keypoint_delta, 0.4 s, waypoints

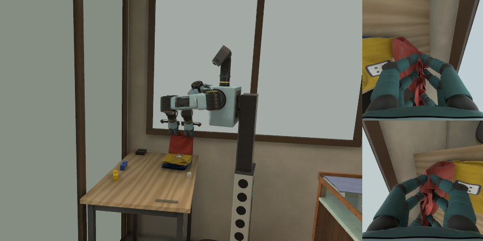R 81 426 2010, 13 81 58, -18 59 -78, 0, tips 18 2 129, 19 19 129, -19 18 129, -19 0 129. L -33 426 2033, 12 81 57, 18 -59 79, 0, tips 18 1 131, 19 -14 131, -19 -12 130, -19 5 132. Base. Camera 1450, 1 16 99, 100 -4 0

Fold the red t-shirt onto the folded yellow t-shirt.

R492527471502504494503499501t500521485i500466481m500467482r500531474 L491528470504499501504499501t500475483i500538475m500535476r500463471 B500500500
